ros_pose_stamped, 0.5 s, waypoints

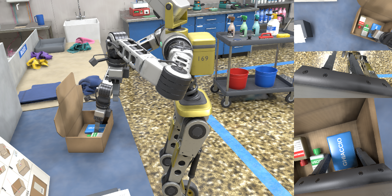R 444 63 22, 29 -2 -96, -7 -100 0, 82. L 300 298 298, 12 0 -99, 1 -100 0, 41. Base. Camera 164 1201 703, 2 -91 -42, -100 0 -5
right_pose: {position: {x: 0.4441, y: 0.0635, z: 0.0222}, orientation: {x: 0.989, y: -0.035, z: 0.147, w: 0.005}}
right_gripper: {position: 0.0816}
left_pose: {position: {x: 0.3004, y: 0.2980, z: 0.2980}, orientation: {x: -0.998, y: -0.003, z: -0.061, w: 0.001}}
left_gripper: {position: 0.0409}
base: {forward: 0.0000, left: 0.0000, turn_left: 0.000}

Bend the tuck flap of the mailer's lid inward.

right_pose: {position: {x: 0.4438, y: 0.0637, z: 0.0678}, orientation: {x: 0.989, y: -0.035, z: 0.147, w: 0.005}}
left_pose: {position: {x: 0.3005, y: 0.2976, z: 0.2980}, orientation: {x: -0.998, y: -0.002, z: -0.061, w: 0.001}}
